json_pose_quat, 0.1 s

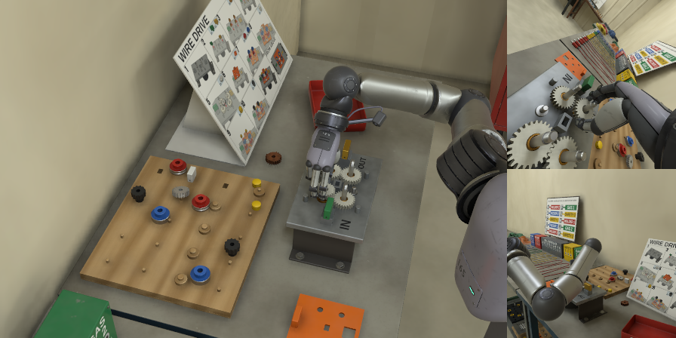R 287 -295 113, 4 12 -99, 54 83 12, 31, tips 13 18 104, 20 62 105, 5 61 105, -8 36 47. Base. Camera 575 604 1075, -12 -71 -70, -99 16 1
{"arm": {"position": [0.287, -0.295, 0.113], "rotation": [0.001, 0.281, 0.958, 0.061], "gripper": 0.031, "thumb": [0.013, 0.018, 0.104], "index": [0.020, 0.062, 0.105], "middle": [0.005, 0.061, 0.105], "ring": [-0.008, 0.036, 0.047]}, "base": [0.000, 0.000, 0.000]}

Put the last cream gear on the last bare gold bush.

{"arm": {"position": [0.288, -0.294, 0.109], "rotation": [0.003, 0.282, 0.957, 0.063], "gripper": 0.016, "thumb": [0.014, 0.031, 0.101], "index": [0.019, 0.054, 0.104], "middle": [0.005, 0.056, 0.103]}}
